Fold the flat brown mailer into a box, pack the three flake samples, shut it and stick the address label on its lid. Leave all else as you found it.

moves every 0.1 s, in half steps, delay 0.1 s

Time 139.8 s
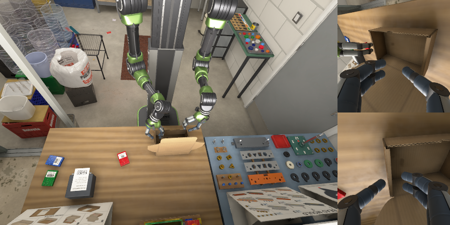C556 R511738362521594472597483518030t500476645i512523646m488523646e471681454 L560723372441574468580559491030t500525646i512477647m488477647e578681477

hold
hold
hold
R498498504
hold
hold
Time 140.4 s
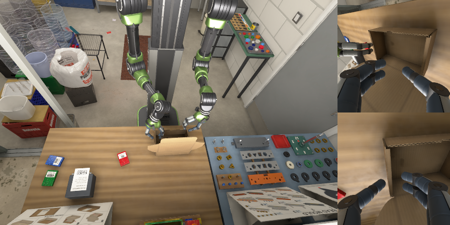C556 R511738362521594472597483518030t500476645i512523646m488523646e471681455 L560723372442574468580559491030t500525646i512477647m488477647e578681477

hold
R458500474502494499500t500496500i500505500m500504500 L542504506496498495500
R416500448503488500500t500487500i500513500m500512500 L586510511494496489500
R383500428504484502500t500479500i500521500m500520500 L619514518494494485500
R372496423502482506500t500481500i500519500m500519500 L628514524492494483500
R370494420500480510500 L628514531494494482500
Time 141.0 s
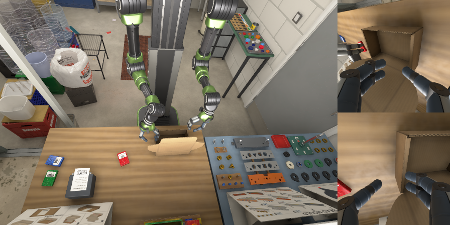C556 R498739354523594475596483524058t500462645i512537647m488536647e471681452 L573725374446577465583555492030t500525646i512477647m488477647e577681481

R368490421499478516500m500506500 L620514537496494481500
R368488421500476520500 L584510529496494485500
R372490426501476524500 L546504518
R388514434504480525500
R412538449502484523500
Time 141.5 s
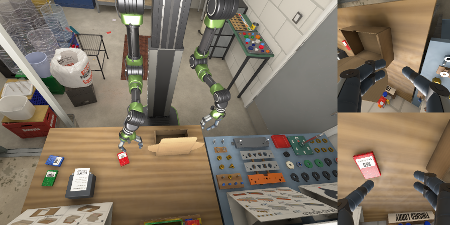C556 R472737338516597479592493539075t500453645i512545646m488545647e471680441 L592727379455580461588546493030t500525646i512477647m488477647e575681484

R443538468502488516500
R472524486
hold
R498500501498500501500
hold
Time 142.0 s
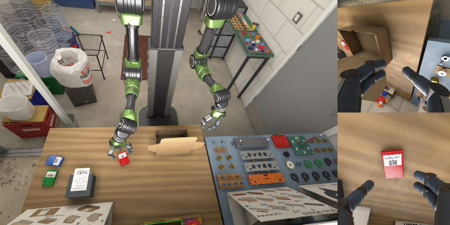C556 R462743332509598482589500545075t500453645i512545646m488545647e470679436 L592727379455580461589546493030t500525646i512477647m488477647e575681484

hold
R500530503500502500500
R500560503500504500500
R500582503
R501584502
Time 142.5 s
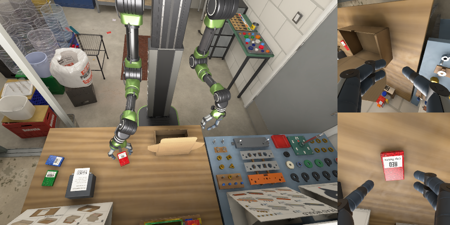C556 R462749332509598482590500544075t500453645i512545646m488545647e470678435 L592727379455580461589546493030t500525646i512477647m488477647e575681484

R501566502
R500546503
hold
hold
R500502503
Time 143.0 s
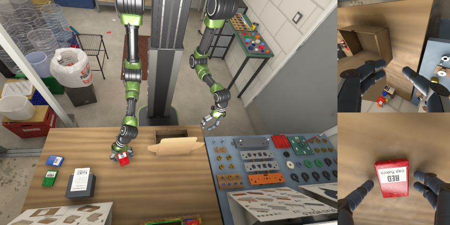C556 R462760332509598481590500543075t500453645i512546646m488545647e470678432 L592727379455580461589546493030t500525646i512477647m488477647e575681484

hold
hold
Rt500505500i500494500m500495500
hold
Rt500505500m500495500
Rt500505500m500495500
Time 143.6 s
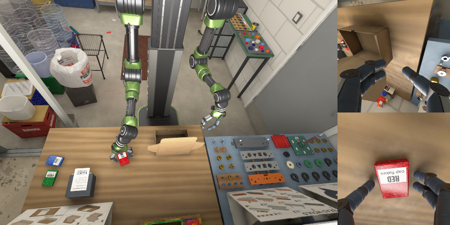C556 R463760332509598481590500543069t500457645i512544646m488542647e470678432 L592727379455580461589546493030t500525646i512477647m488477647e575681484

Rt500505500i500495501m500495500
Rt500505500i500495501m500495500
Rt500505500m500495500
Rt500505500i500495500m500495500
R498502501t500505500m500495500
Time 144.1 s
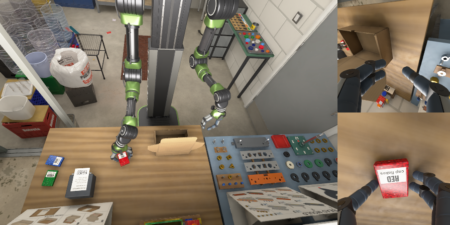C556 R463760332509598482590500543059t500464645i512543647m488536647e470678432 L592727379455580461589546493030t500525646i512477647m488477647e575681484

Rt500501500i500499500m500499500
Rt500503499i500498500m500497499
Rt500506499i500495500m500494499
Rt500509499i500493500m500492499
Rt500508499m500492499
Rt500508499i500492500m500490499
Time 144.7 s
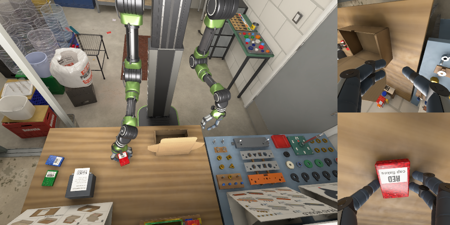C556 R463760332509598482590500543054t500467645i512541646m488536647e470678432 L592727379455580461589546493030t500525646i512477647m488477647e575681484

Rt500508499m500488498
Ri500495500
Ri500497500m500487498
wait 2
R498452501
R500402503
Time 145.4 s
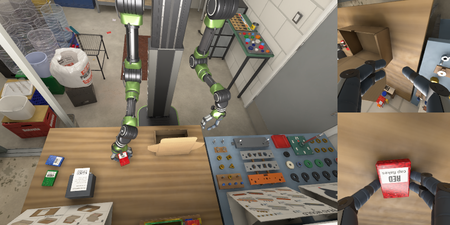C556 R463760332509598482590500543052t500467645i512538646m488536647e470678432 L592727379455580461589546493030t500525646i512477647m488477647e575681484

R506360505499502498500
R520354517498504497500
R553386540497508490500
R586424565495512484500
R611456582496516478500
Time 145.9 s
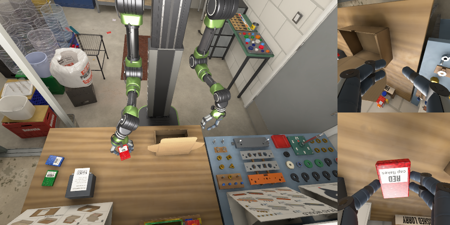C556 R469734337512597479592497539052t500467645i512537646m488535647e471680442 L592727379455580461589546493030t500525646i512477647m488477647e575681484

R622470589498516477500
R627476590500518477500
R630480587503518478500
R634488579507520482500
R640496567508518487500
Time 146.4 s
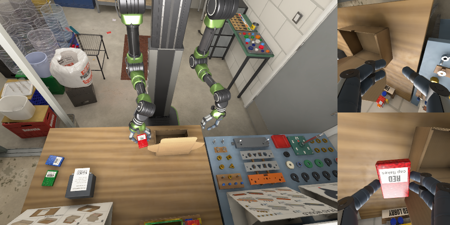C556 R496729354523594476595483527052t500467645i512537646m488535647e471681453 L592727379455580461589546493030t500525646i512477647m488477647e575681484

R646506548510516493500
R651516532509514498500
R655522514509512506500
R654528502508510511500
R632548496506506515500
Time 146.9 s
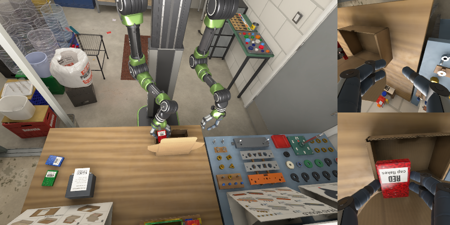C556 R526732360521596480597483516052t500467645i512537646m488535647e480680444 L592727379455580461589546493030t500525646i512477647m488477647e575681484

R601576494503504518500
R560610497500504520500
R528626501497504520500
R508606504498504517500
R500570503498502511500
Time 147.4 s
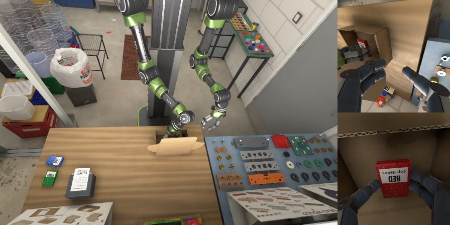C556 R540753360506598480599496513052t500467645i512537646m488535647e495674432 L592727379455580461589546493030t500525646i512477647m488477647e575681484

R500542503
R500528503499500506500
R498518504
R498508501
hold
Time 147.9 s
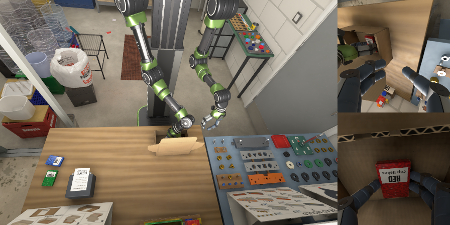C556 R540759360503598479599500512052t500467645i512537646m488535647e498672429 L592727379455580461589546493030t500525646i512477647m488477647e575680484

hold
hold
Rt500507499i500499501m500491499 L550502500501500502500
Rt500502500i500499500m500497500 L601504502
Rt500499500i500501500m500501500 L644504509503500500500
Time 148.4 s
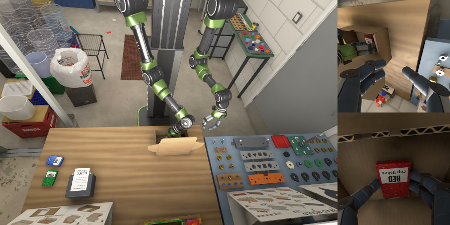C556 R540759359503598479599500512052t500467645i512537646m488536647e498672429 L598727379455580461588547493030t500525646i512477647m488477647e575681481

R497496502t500498500i500502500m500502500 L658502517503500500500
R497468502502500499500t500497500i500504500m500503500 L659498528
R497436502501500494500t500496500i500505500m500504500 L649496536499500498500
R497408502500498490500t500486500i500512500m500511500 L604496532
R495398504501496484500t500479500i500519501m500519500 L556496521
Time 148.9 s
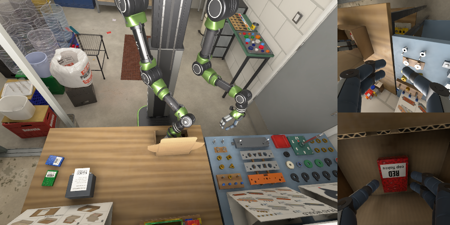C556 R540751359505598480599497513063t500461646i512542646m488541647e495674432 L629728383454580461588547493030t500525646i512477647m488477647e581681470

R495394504501496482500t500478500i500519501m500519500
R486402501502496483500i500511500
R446432485503502490500m500506499
R402470469502508499500 L498500501
R366498461500512507500
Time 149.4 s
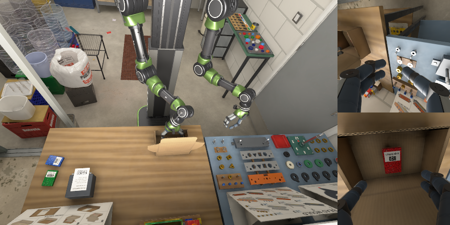C556 R533735358514597481598488513103t500439646i512559647m488559647e487677437 L632727384455580461588547493030t500525646i512477647m488477647e582681470

R350508463501512512500
R343510470502514513500
R340510477502514513500
R339510486502514513500
R340510493504514512500
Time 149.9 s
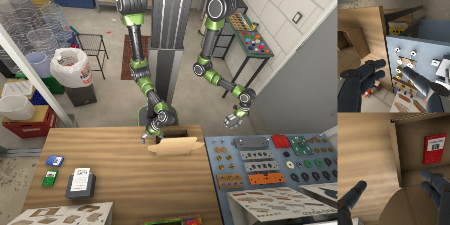C556 R501737351505598482600496504103t500439646i512559647m488560646e478679439 L632727385455580461588547493030t500525646i512477647m488477647e582681470

R338508501504514512500
R339508508505514514500
R339508518507514512500
R341506524507514512500
R342504533508514511500
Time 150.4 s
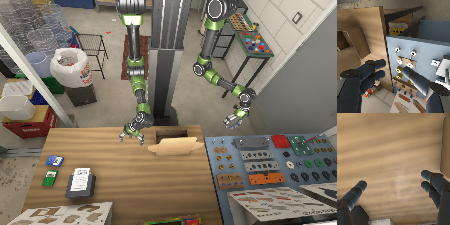C556 R468738352495599486600504494103t500439646i512559647m488560646e472680444 L632727384455580461588547493030t500525646i512477647m488477647e582681470

R344504539508514511500
R345504544510514510500
R346504548509514508500
R348504551509514508500
R347502550508512507500
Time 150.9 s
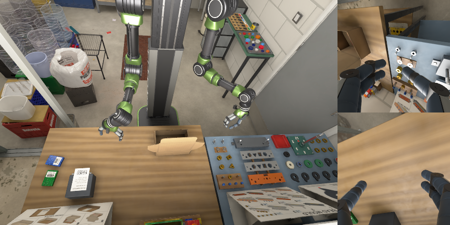C556 R439739360489599493598510486103t500439646i512559647m488560646e469681447 L632727385455580461588547493030t500525646i512477647m488477647e582681470

R344500542505510504500
R345498524500506500500
R360492480491500494500
R381486434483494490500
R417476392476490488500
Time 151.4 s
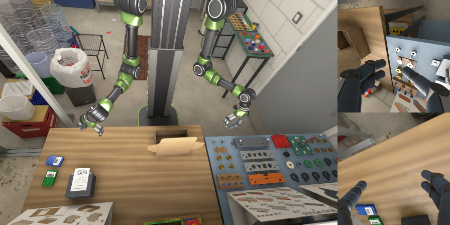C556 R407739362491599492598508482103t500439646i512559647m488560646e462680442 L632727385455580461588547493030t500525646i512477647m488477647e582681470

R449470376472488489500
R477474402478490491500
R492484446
R498492481494498499500
hold
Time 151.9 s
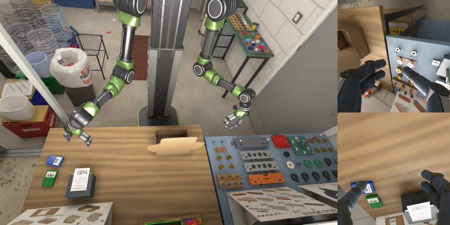C556 R400735344497598480599500487103t500439646i512559647m488560646e456676431 L631727384455580461588546493030t500525646i512477647m488477647e582681470

hold
hold
B501497500
B505487500
B510472500
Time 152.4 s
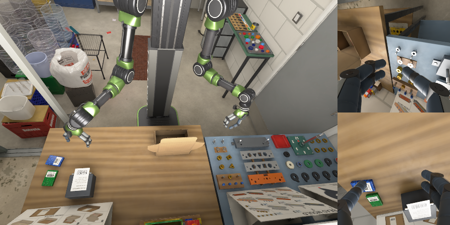C556 R399734344497598479599501487103t500439646i512559647m488560646e454677430 L630728384454580461588547493030t500525646i512477647m488477647e580681469

B514459501
B517451501
B519447500
B519447500
B517453501
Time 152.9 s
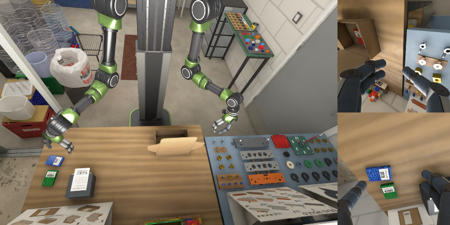C556 R373736330497598480599500487103t500439646i512559647m488560646e430676417 L604727370455581461588546493030t500525646i512477647m488477647e555681456

B513463501
B509476500
B504490500
hold
hold
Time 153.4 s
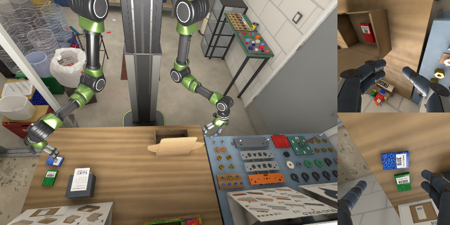C556 R363735324497598480599500487103t500439646i512559647m488560646e420677412 L594727365455580461588546494030t500525646i512477647m488477647e544681450

hold
hold
hold
hold
hold
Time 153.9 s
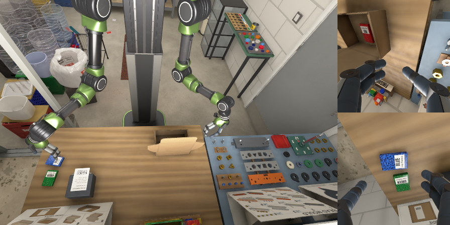C556 R363735324497598480599500487103t500439646i512559647m488560646e419676412 L594727365455580461588546494030t500525646i512477647m488477647e545681450

hold
R504496505
hold
hold
hold
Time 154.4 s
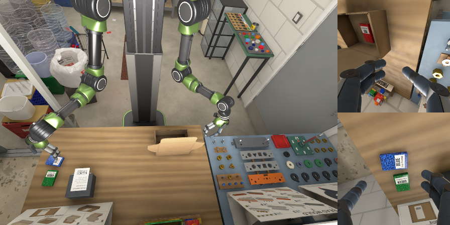C556 R364735324497598479599500487103t500439646i512559647m488560646e419677412 L595727365455580461588547494030t500525646i512477647m488477647e545681450

R502530499
R503554498500498500500
R503552498
hold
hold
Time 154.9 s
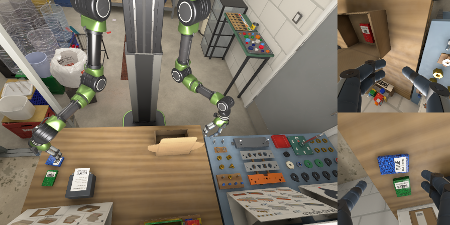C556 R364743324497598480599500488103t500439646i512559647m488560646e419676411 L595727365455580461588546494030t500525646i512477647m488477647e545681450

hold
hold
R498528501499500498500
R496558498
R496582498
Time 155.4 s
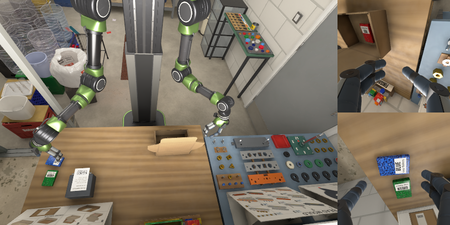C556 R364747323498598479599500488103t500439646i512559647m488560646e418676410 L595727365455580461588546494030t500525646i512477647m488477647e545681450

R496584498
R498568501
R501544502
R502522503
hold
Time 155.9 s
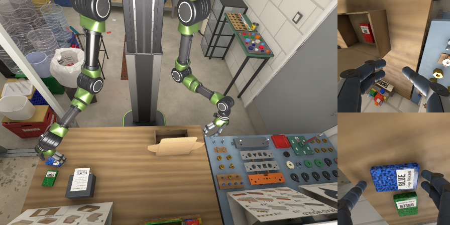C556 R363760323498598479599499488103t500439646i512559647m488560646e416674406 L594727365455580461588546494030t500525646i512477647m488477647e545681450

hold
hold
Rt500503500i500496500m500495500
Rt500504500i500495500
Rt500504500i500494500m500494500
Rt500504500i500494500m500494500
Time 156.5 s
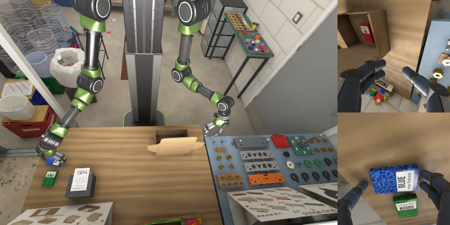C556 R363760323498598479599499488096t500442646i512557646m488555646e416674406 L595727365455580461588546494030t500525646i512477647m488477647e545681450

Rt500504499i500494500m500494500
Rt500504500i500493501m500494501
Rt500505500i500493501m500494500
Rt500506500m500495500
Ri500494500m500495500
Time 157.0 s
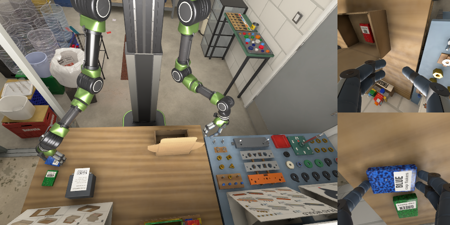C556 R364760323498598479599499488084t500448645i512552646m488548647e416674406 L595727365455580461588546494030t500525646i512477647m488477647e545681450

Rt500499500m500501500
Rt500499500i500495500
Ri500494500
hold
Ri500494500
Rt500504500i500498501m500498500
Rt500507500i500495501m500495500
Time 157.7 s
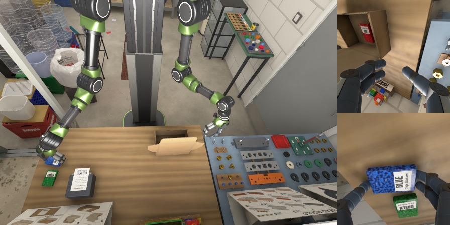C556 R363760323498598479599499488083t500448645i512548646m488549647e416674406 L595727365455580461588546494030t500525646i512477647m488477647e545681450

Rt500511500i500493501m500493500
Ri500492500m500493500
Rt500510500i500490500m500492500
Rm500491500
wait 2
R498448501
R500396500
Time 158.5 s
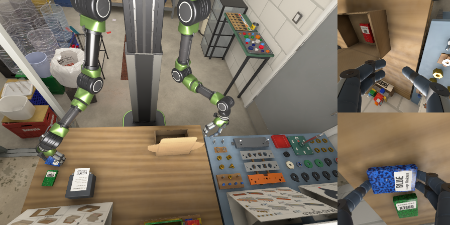C556 R363758323498598479599499488080t500450645i512548646m488547647e417674406 L595727365455580461588546494030t500525646i512477647m488477647e545681450

R514358495497502500500
R536358491495502496500
R576396475490504490500
R614440459486506485500
R642474453484508482500
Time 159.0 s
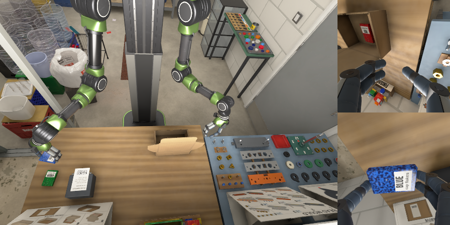C556 R373735319501597474599495486080t500450645i512548646m488547647e421677411 L595727365455580461588546494030t500525646i512477647m488477647e545681450

R654488455483508480500
R658490464483508480500
R662490473484508479500
R664492485487508480500
R665494496490504480500
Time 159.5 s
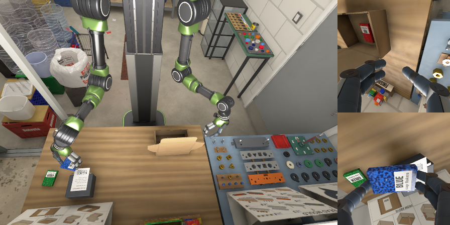C556 R406733311512592463596480481080t500450645i512548646m488547647e428678414 L595727365455580461588546494030t500525646i512477647m488477647e545681450

R662500513497498482500
R660504527504490485500
R658506541507486490500
R655508554510482490500
R651510564511482492500
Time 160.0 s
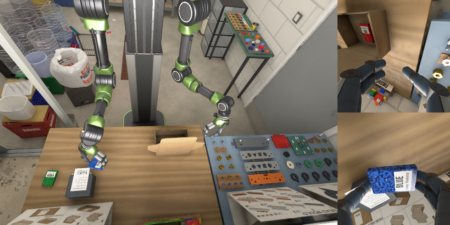C556 R440734316522591466595472486080t500450645i512548646m488547647e434679419 L595727365455580461588546494030t500525646i512477647m488477647e545681450

R645510574511480492500
R641510584512480493500
R636510591514480495500
R633508598514478495500
R630510600514476495500
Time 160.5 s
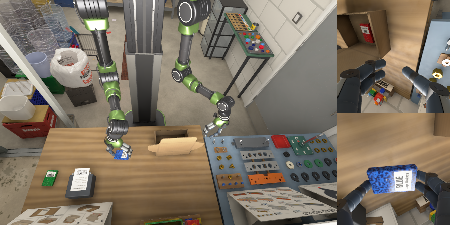C556 R469736333529593477595469496080t500450645i512548646m488547647e437680426 L595727365455580461588546494030t500525646i512477647m488477647e545681450

R632510599514472495500
R634506592512468496500
R640492577508466497500
R646474558500466497500
R649454538492468496500
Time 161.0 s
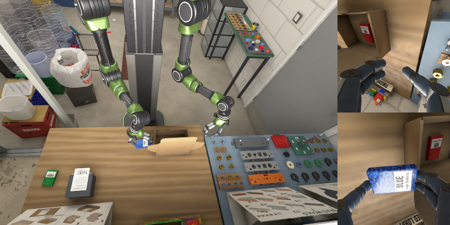C556 R498736351534593490593467514080t500450645i512548646m488547647e441680427 L595727365455580461588546494030t500525646i512477647m488477647e545681450

R649442526484470492500
R651440524482474489500
R649450526483480490500
R634482529491498504500
R614520529497514520500
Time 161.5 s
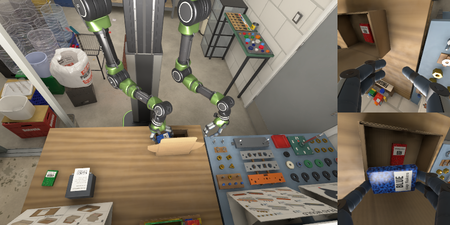C556 R528726356539591486589467532080t500450645i512548646m488547647e454677422 L595727365455580461588546494030t500525646i512477647m488477647e545681450

R582554529501528534500
R554574525501532542500
R526590518499526538500
R510602510498516531500
R499602506497508522500
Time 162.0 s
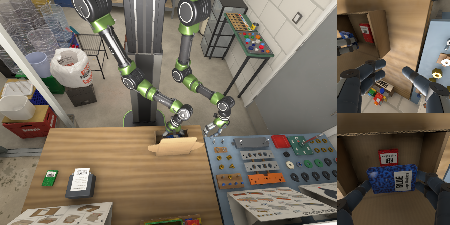C556 R540742360512597481598490515080t500450645i512548646m488547647e476667414 L595728365455580461588547494030t500525646i512477647m488477647e545681450

R495578504496504515500
R495552504498502511500
R495534504500502507500
R497524502501502504500
R497514502
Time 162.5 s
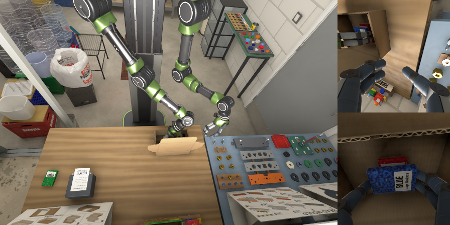C556 R540754360504598479599499513080t500450645i512548646m488547647e488657409 L595727365455580461588547494030t500525646i512477647m488477647e544681450

R497506502
hold
hold
hold
hold
hold
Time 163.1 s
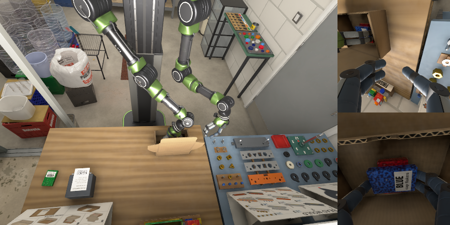C556 R540755360503598479599499513080t500450645i512548646m488547647e490655408 L595727365455580461588547494030t500525646i512477647m488477647e544681450

R497496502
R494496502
hold
hold
hold
hold
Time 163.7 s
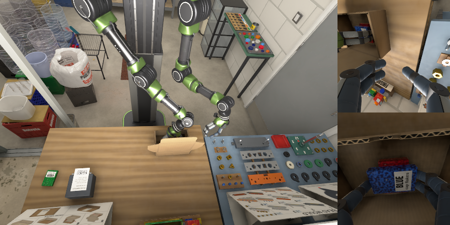C556 R539755360503598479599499513080t500450645i512548646m488547647e489656409 L595727365455580461588547494030t500525646i512477647m488477647e544681450

Ri500492500m500493500
Rt500504500i500496500m500497500
Rt500499500i500501500m500501500
Rt500498500i500502500m500502500
Rt500497500i500503500m500503500
Rt500496500i500504500m500504500
Rt500491500i500509500m500509500
Ri500509500m500509500
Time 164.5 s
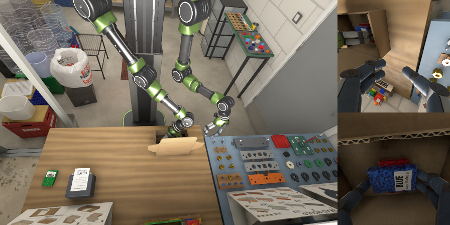C556 R539755360503598479599499513091t500444645i512553647m488552647e489656409 L595727365455580461588547494030t500525646i512477647m488477647e544681450

Rt500495500
hold
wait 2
R498496501
R498480501
R498456501499498496500
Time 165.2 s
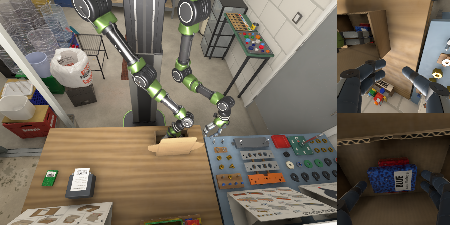C556 R539754360503598479599499513102t500440645i512559647m488559647e488656409 L595727365455580461588547494030t500525646i512477647m488477647e544681450

R497434502500498493500
R494418502502498489500
R494398502501496482500
R492396503503496478500
R494424505502496483500
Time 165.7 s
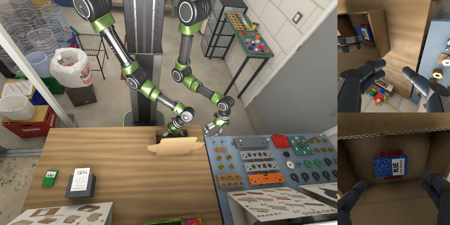C556 R539738360513597480598490515102t500440645i512559646m488559647e475668415 L595727365455580461588547494030t500525646i512477647m488477647e544681450

hold
hold
R498496501
hold
R500496500499500498500t500504500i500497500m500498500
